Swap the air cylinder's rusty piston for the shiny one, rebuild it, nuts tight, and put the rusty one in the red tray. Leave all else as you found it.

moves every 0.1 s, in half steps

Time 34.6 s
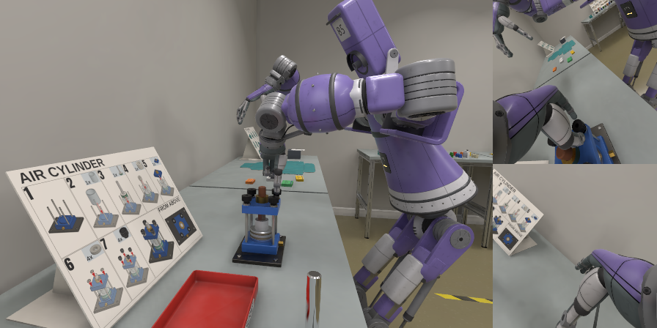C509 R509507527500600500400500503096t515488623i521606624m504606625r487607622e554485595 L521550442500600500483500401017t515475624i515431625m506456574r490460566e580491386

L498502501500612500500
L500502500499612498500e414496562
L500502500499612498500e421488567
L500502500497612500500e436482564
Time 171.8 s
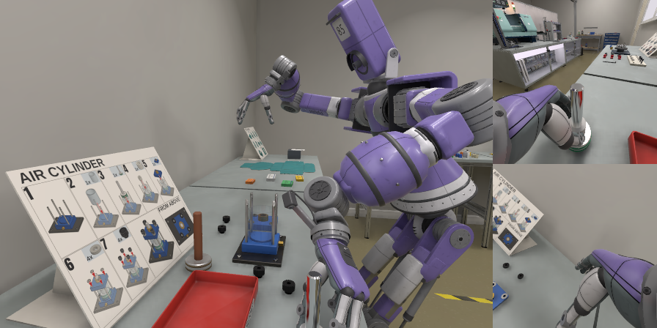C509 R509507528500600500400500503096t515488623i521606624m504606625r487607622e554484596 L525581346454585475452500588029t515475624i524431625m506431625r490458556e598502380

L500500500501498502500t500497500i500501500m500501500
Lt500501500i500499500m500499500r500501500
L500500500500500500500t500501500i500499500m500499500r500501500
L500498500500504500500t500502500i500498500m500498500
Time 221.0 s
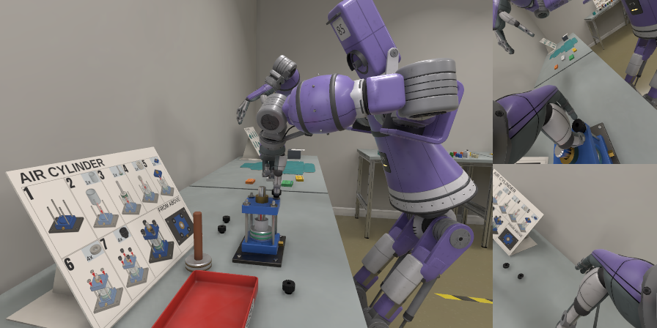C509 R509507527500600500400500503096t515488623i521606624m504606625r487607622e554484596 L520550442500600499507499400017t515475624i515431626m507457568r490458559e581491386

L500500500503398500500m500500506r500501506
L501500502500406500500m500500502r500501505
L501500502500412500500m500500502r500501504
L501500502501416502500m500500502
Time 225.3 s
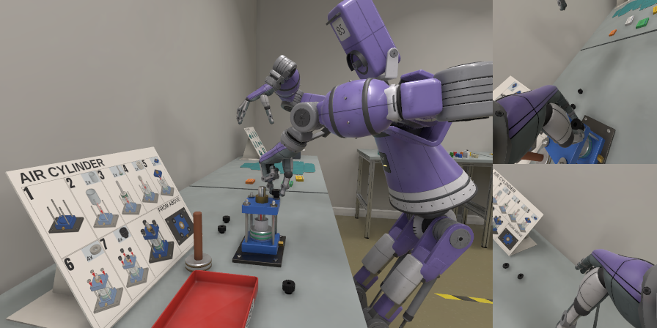C509 R509507528500600500400500503096t515488623i521606624m504606625r487607622e554484596 L521552443500600499570500428010t516471624i515436626m506455563r489458556e595493381

L499500498502584499500
Re502500499 L499500498502592499500e445504519
L499500498502602499500
L500500500502608499500
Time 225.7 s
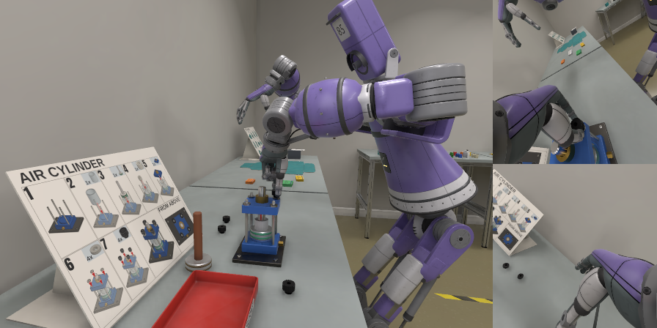C509 R509507528500600500400500503096t515488623i521606624m504606625r487607622e554484596 L520552442499600500498500400009t516470624i515436626m506455563r489458556e584493385

L500500500500612497500t497491498i502514496r500499500
L500500500500612497500e408496559
L500500500499610498500
L500500500499602498500e431484561
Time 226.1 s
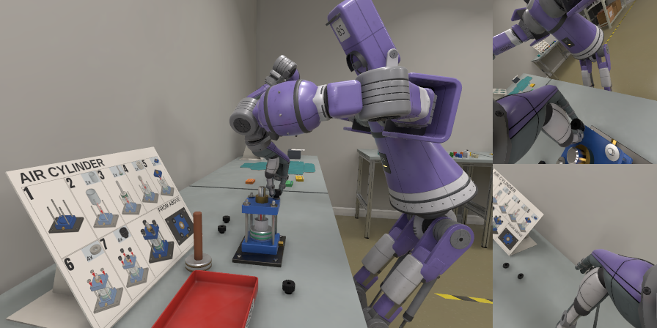C509 R509507528500600500400500503096t515488623i521606624m504606625r487607622e554484595 L521552442499600501432500427010t514470624i515436626m506455563r489457556e566493396

L498500501499582498500
L498500501499556498500
L500500500499528498500
hold
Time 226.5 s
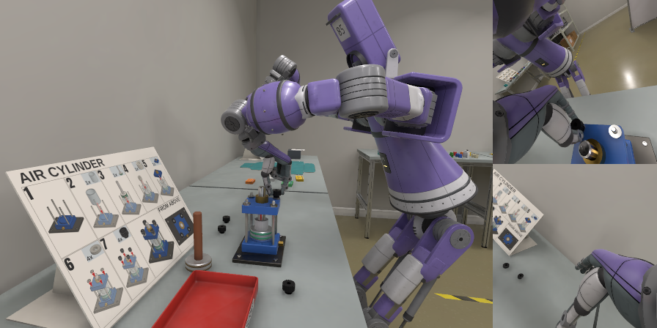C509 R509507527500600500400500503096t515488623i521606624m504606625r487607622e554484595 L521552442500600501407500464010t514470624i515437626m506455563r489457556e558491403

Lt500493498i502511497
Lt500497499i501507498
Lt500498499i501505499m500500501
L499500498500498500500t500499500i500501500m500500501
L499498498500492500500t499500500i500499500m500500499
L500498500500476500500t500501500i500499500m500500499
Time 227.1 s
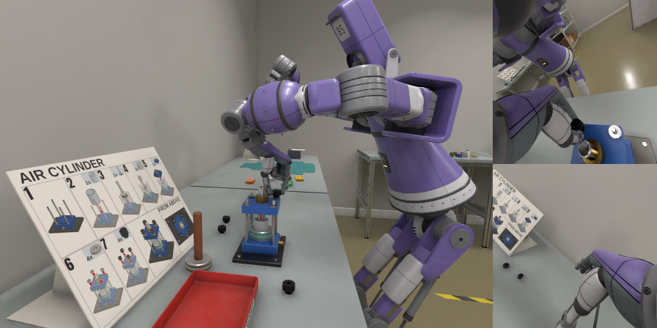C509 R509507528500600500400500503096t515488623i521606624m504606625r487607622e554484595 L521552442500600500408500461012t514472624i515435626m506455563r489457556e558491403

L500496500500454500500t500502500i500499500e524496476
L500494500500426500500t500503500i500498500
L500492500500404500500t501504500i500496499m500500502r500501502
L502496499500396500500t501503500m500500504r500501505e576498441
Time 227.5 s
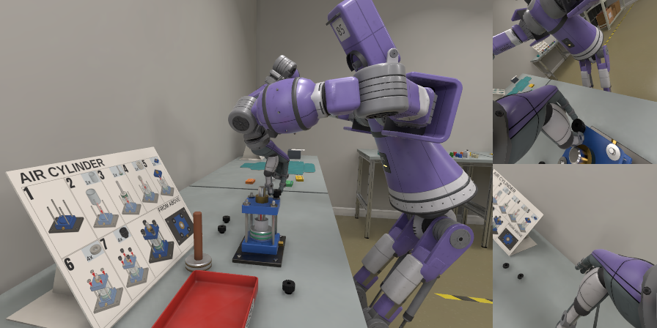C509 R509507528500600500400500503096t515488623i521606624m504606625r487607622e554484596 L520551442500600499439500421016t514475624i515432626m506455563r489457556e567492395

L502498499501392502500t501501500i500498499m500500506r500501505
L500498500501394502500m500500506r500501505
L500498500503394500500i500501500m500501504r501501505
L501498502501398502500m500500502r501501504
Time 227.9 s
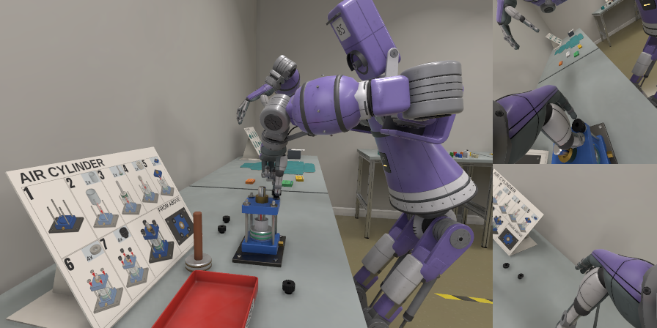C509 R509507527500600500400500503096t515488623i521606624m504606625r487607622e554484596 L520551442501600499515499401018t515476624i515430625m506456570r490459563e585493384

L501500502501406502500m500500502
L501500502501412502500m500500502r500501501
L501500502501418502500m500500502
L501500502500420500500m500500502
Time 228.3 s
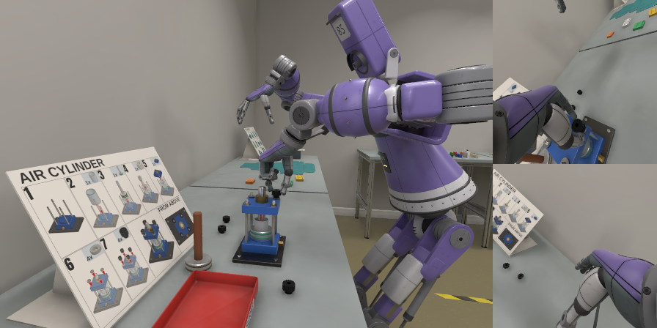C509 R509507527500600500400500503096t515488623i521606624m504606625r487607622e554484596 L521551442500600500573499432018t515476624i515431625m506456572r490460566e596495380

L501500502500420500500
L498500501501418502500
L498502501501412502500m500501501
L497504500500404500500e438484520
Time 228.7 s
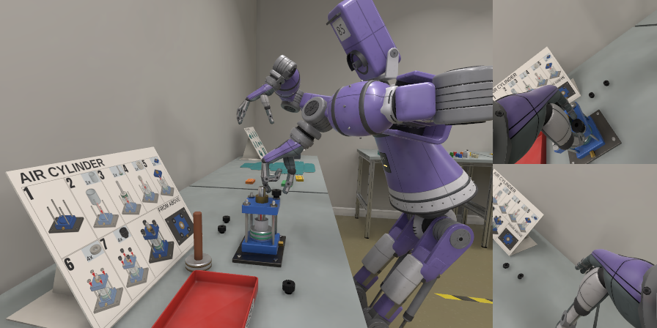C509 R509507527500600500400500503096t515488623i521606624m504606625r487607622e554484596 L521551443500600500599500488017t515476624i515431625m506456573r490460566e593494381

L497506500498414501500m500500501
L497504500498434501500
L500504500499462498500
L502502499497484500500
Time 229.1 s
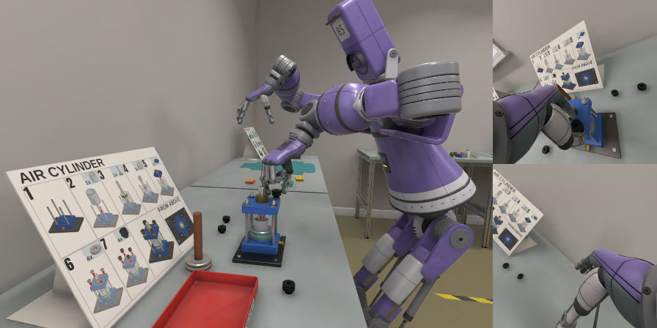C509 R509507528500600500400500503096t515488623i521606624m504606625r487607622e554484595 L520552443499600501593500537017t515476624i515431625m506456574r490460566e581492386

hold
hold
Li500499500
Lt500495500i500505500
Li500509500
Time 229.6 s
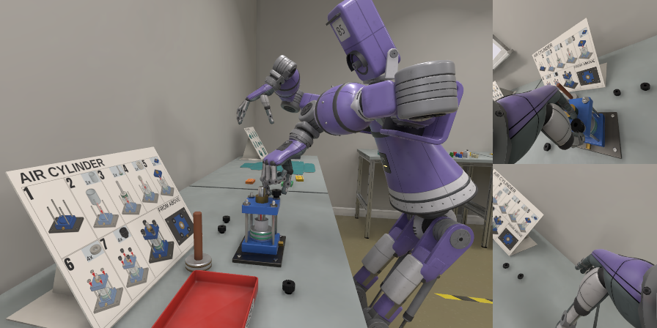C509 R509507527500600500400500503096t515488623i521606624m504606625r487607622e554484595 L521552442499600500592501538016t515475624i515431625m506456574r490460566e580492386

Lt500496500i500504500
Lt500496500i499500500
Lt500497499i500504499m500500499
Lt501493498i501509498m500500497r500500498
Lr500500497
Lt501493499i502509498m500500497r500500497
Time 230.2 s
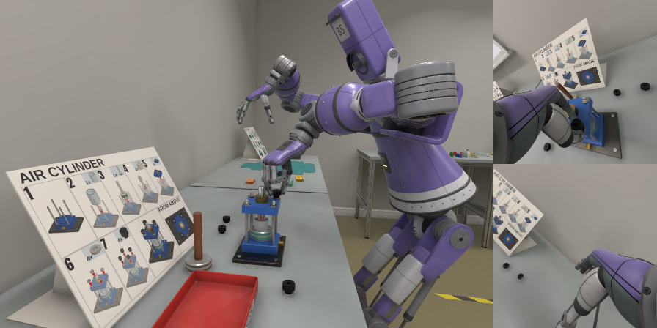C509 R509507527500600500400500503096t515488623i521606624m504606625r487607622e554484595 L521552442499600499592501538010t515471624i515436625m506456572r490460565e580492386

L500500500502514499500t501492498i501508498m500500497r500500497
L500500500502536499500m500500497r500500497
L500500500500562500500m500500497r500500497
L501502502500582500500
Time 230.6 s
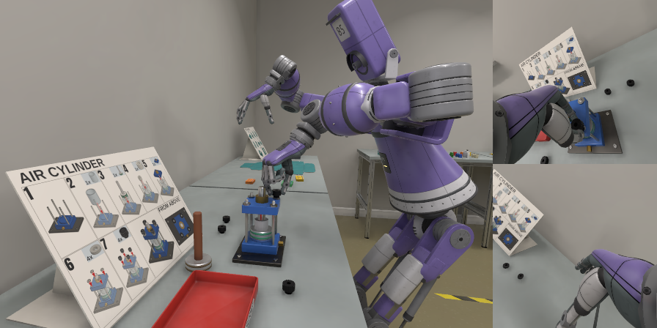C509 R509507527500600500400500503096t515488623i521606624m504606625r487607622e554484596 L521552442500600500598500520009t516471624i515437625m507456569r490460561e587494383

L501500502500590500500t500491498i502509497m500500497r500499497
L500500500503588500500i502511497m500500497
L500500500503582500500t499490497i502512496m500500497
L500500500501582502500m500500497r500499499
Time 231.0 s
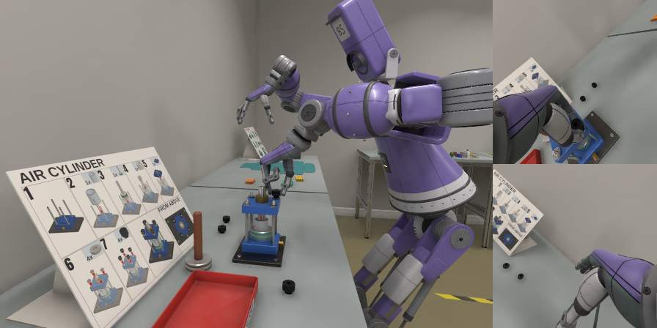C509 R509507527500600500400500503096t515488623i521606624m504606625r487607622e554484596 L521552442500600500586500449009t516470624i515437625m507456565r490459557e596496380

L500500500500580500500m500499498e483490502
L500500500500582500500r500499499
L500500500500588500500
L502500499500598500500
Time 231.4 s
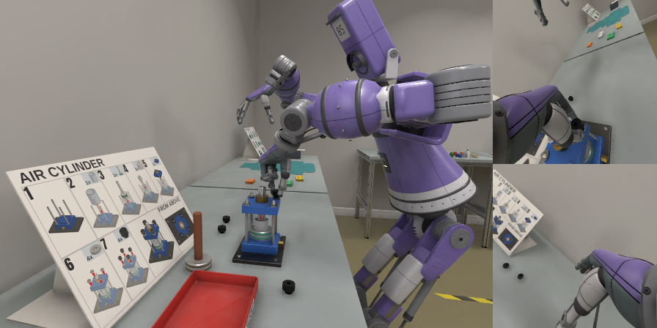C509 R509507528500600500400500503096t515488623i521606624m504606625r487607622e554484596 L520552442500600500539500408009t515470624i515437625m507455563r490458556e590494382

L500500500500590500500
L500500500500572500500e442494527
L500498500500546500500
L500498500499522498500
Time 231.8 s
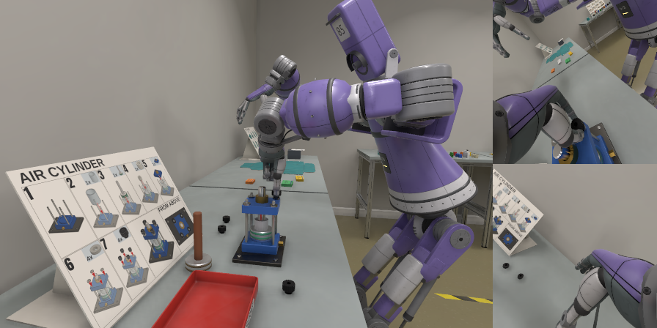C509 R509507527500600500400500503096t515488623i521606624m504606625r487607622e554484595 L520552443500600501487501401009t516470624i515437625m507455563r490458556e579493387

hold
hold
L500500500500498500500t499493498i501509498r500499500
L500500500500496500500t500498499i501503499r500499500
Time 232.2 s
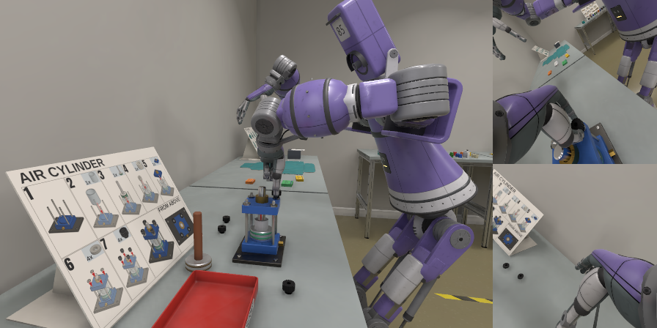C509 R509507527500600500400500503096t515488623i521606624m504606625r487607622e554484595 L520552443500600500485500401010t516470624i515437625m507455563r490457556e578493387

L502500499500500500500t500501500i500499500r500501500
L500498500500506500500t500501500i500499500r500501500
L500488500t500502500i500499500
L500476500500496500500t500502500i500498500
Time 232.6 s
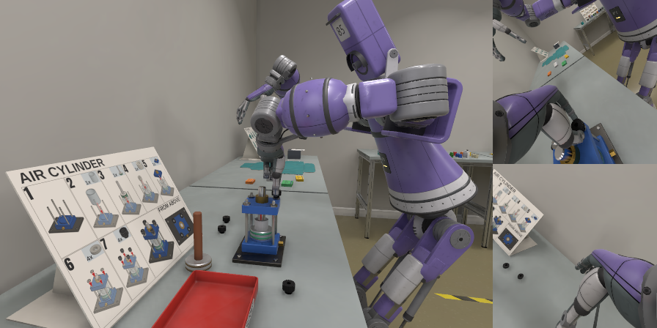C509 R509507527500600500400500503096t515488623i521606624m504606625r487607622e554484595 L520551443500600501483501401013t516472624i515435625m507455563r490458556e578493388

L500456500500478500500t500504500i500495500m500501502r500500502
L493444504500458500500t500504500m500501505r500501505
L469462519499428498500i500497500m500502507r500501505e522482489
L443494535499406498500t500502500m500501507r500501506e504482499
